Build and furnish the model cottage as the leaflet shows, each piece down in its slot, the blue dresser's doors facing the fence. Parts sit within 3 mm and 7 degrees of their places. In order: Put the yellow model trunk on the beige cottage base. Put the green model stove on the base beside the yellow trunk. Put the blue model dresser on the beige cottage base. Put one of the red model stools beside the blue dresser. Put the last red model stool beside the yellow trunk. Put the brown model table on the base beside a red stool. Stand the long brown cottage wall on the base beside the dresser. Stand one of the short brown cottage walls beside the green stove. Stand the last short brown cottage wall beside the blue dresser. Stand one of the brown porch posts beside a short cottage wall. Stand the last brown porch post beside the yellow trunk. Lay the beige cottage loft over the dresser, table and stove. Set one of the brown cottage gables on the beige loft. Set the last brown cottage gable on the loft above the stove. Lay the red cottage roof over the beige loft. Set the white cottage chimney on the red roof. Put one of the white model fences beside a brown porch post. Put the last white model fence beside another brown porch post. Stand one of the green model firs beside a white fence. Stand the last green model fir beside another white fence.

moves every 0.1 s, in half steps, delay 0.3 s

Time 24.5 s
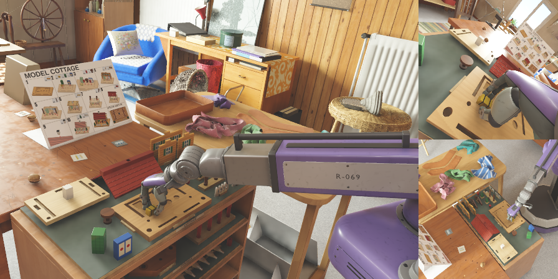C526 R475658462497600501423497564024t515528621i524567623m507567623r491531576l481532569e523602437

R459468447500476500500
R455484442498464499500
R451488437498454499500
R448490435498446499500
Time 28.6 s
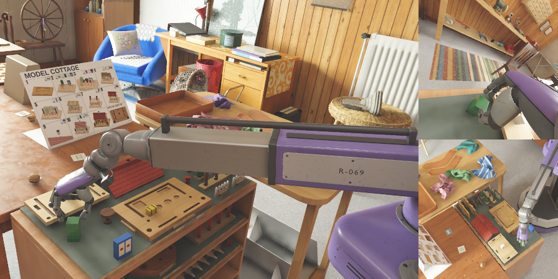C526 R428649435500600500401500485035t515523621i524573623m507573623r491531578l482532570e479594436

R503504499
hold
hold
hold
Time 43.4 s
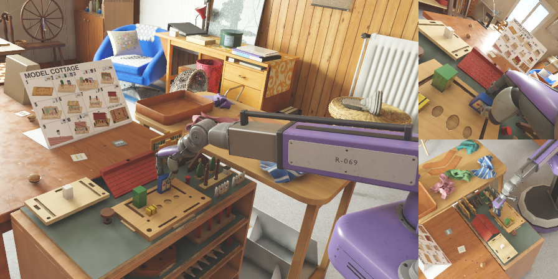C526 R481651492495600501422496562013t515534622i523562623m506562622r492529564l483531557e528597463

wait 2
Rt501510497i500494499m500495499
Rt500503499i500498499m500498499r500500499
Rt500499500i499500500m500501500r500500501
Ri499501500r499500500
Rt500499500m500501500r500500499
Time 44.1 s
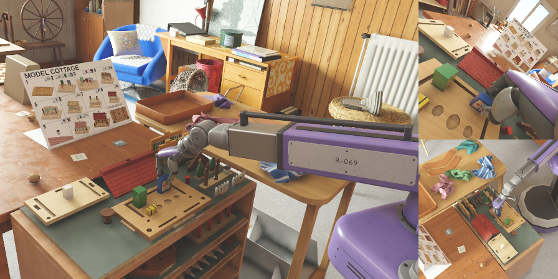C526 R481652492495600501422496562014t515534622i523563623m506562622r492529564l483531557e528597463

Ri500501500m500501500r500500499
Rt500497500i500503500m500503500
Ri500503500
Rr500500501
Rt500498500i501501500r500500504l500499504
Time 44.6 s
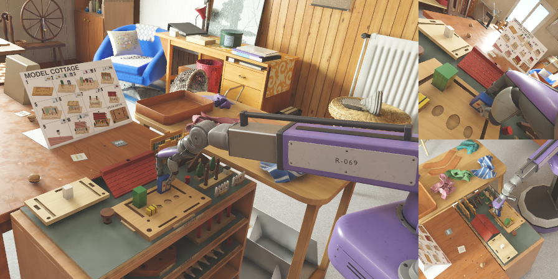C526 R481652492495600501422496562017t515532622i523564623m506564622r493529565l483530557e528597463

Rm500501500r499502509l500501508
Rl500500506
Rt500499500i500501500r499501506l499502509
Rr499501503
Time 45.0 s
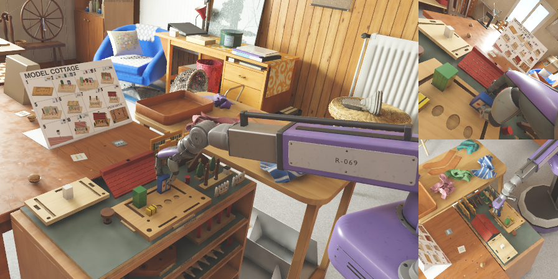C526 R481652492495600501422496562023t515529622i523567623m506567622r493529567l483530559e528597463

R503492499r500501503
R503474499r500501503
R507454505l500501502
R525454527
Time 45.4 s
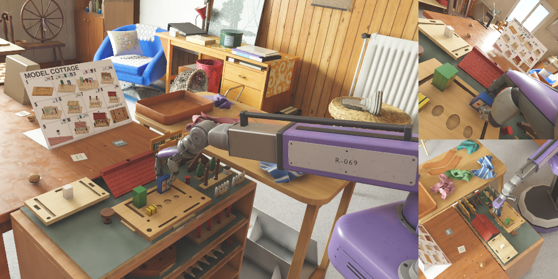C526 R481652492495600501422496562024t515528622i523568623m506567622r491531576l482531568e528597463

R549468553499502497500
R564496573499504494500
R567518575498506492500
R560534568
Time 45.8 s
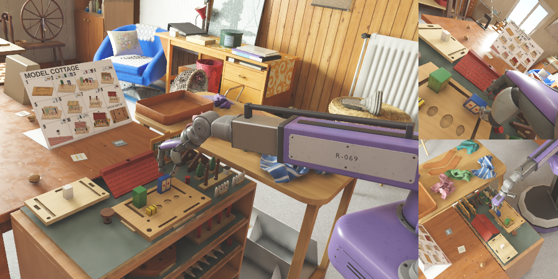C526 R484645495495600501422496562024t515528622i523568623m506567622r492531578l482532570e530592464

R549540553501502496500
R532542534
R517538517
R508522506
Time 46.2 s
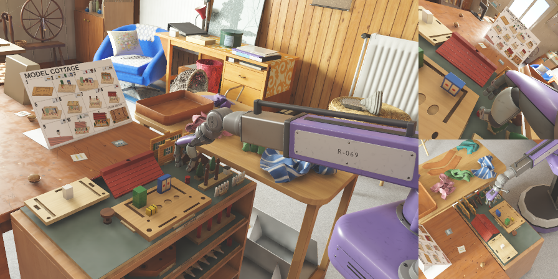C526 R496649509499600500424499565024t515528622i523568623m506567622r492531578l482532570e538593476

R504508501500502500500
hold
hold
hold
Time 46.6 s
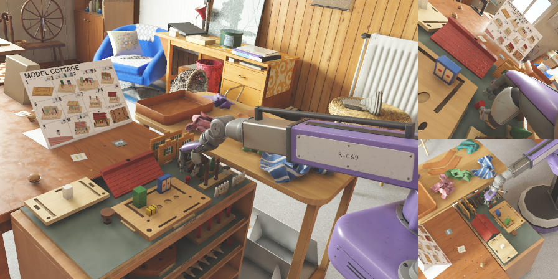C526 R499655512500600500424500565024t515528622i523568623m506567622r492531578l482532570e540599480

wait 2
R502502501i500499500m500501500
R503508502t501505499i500496500m500498500r500500498l501500500
R503516502501500498500t500501500i500498500m500500501r500500499l501500501
R503522499t500502500i500498500m500499500
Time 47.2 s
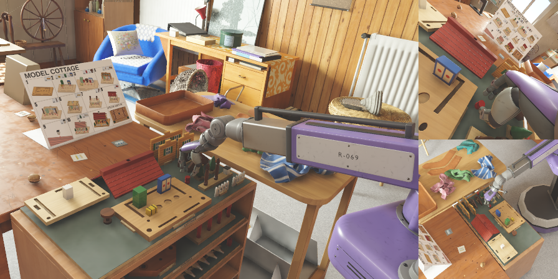C526 R499655512500600500424500565024t515528622i523568623m506567622r492531578l482532570e540599480

R501522498t500499501i500501500m500499500l500500501
R503518499
R503508499
hold
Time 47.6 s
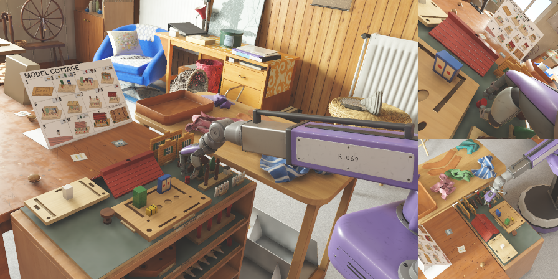C526 R499659513501600500424500565021t515530622i523565623m506567623r492531578l482532570e540602480

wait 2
Rt500504500i500495499m500497500
Rt500506500i500494499m500496500
Rm500496500
Rt500505500m500496500
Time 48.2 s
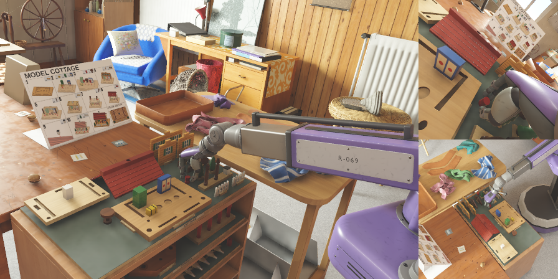C526 R499661513501600500424500565021t515529622i523566623m506566623r492531578l482532570e540604480

Rt500500499i501500500m500496500
Rt500503499i500502501m500499500
Rt501508497i500499500m500498499r500499498l501500499
Rt501511496i499498499m500497498r500499496l502499496
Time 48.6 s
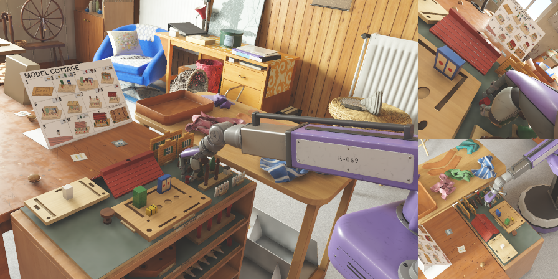C526 R499661513501600500424500565013t515534623i523561622m506562623r492531578l482532570e540604480

R501488498t500505498i500499499m500497498
R501470496t500505498i499498499m500496498r500499496l502499496
R497454483500502500500t500506498i499497499m500495498r500499496l501499496
R493448464500508500500r500499496l501499496
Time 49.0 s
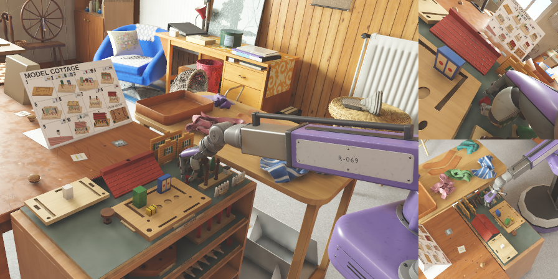C526 R499661513501600500424500565011t516536622i524562623m506562623r492531577l482532569e540604480

R489450449500518500500r500499496l501499496
R488456440499532502500i500497500r500499496l501500497
R485466437499544502500t500508498i500496500m500494498r500499496l501500497
R485470434500550500500t500510496r500499496
